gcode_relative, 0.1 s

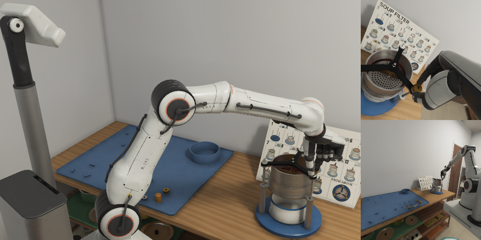R 697 -264 279, 0 0 -100, 100 1 0, 11, tips 21 43 177, 24 85 178, 9 64 99, -14 59 89, -31 58 80. Base. Camera -442 -795 1036, 63 65 -42, 71 -71 -4

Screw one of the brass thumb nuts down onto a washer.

G91 G1 X0.0 Y0.0 Z0.0 A0.0 B0.0 C0.0 S11.1
M100 (thumb) -2.1 -9.3 2.0
M100 (index) -1.3 9.1 2.3
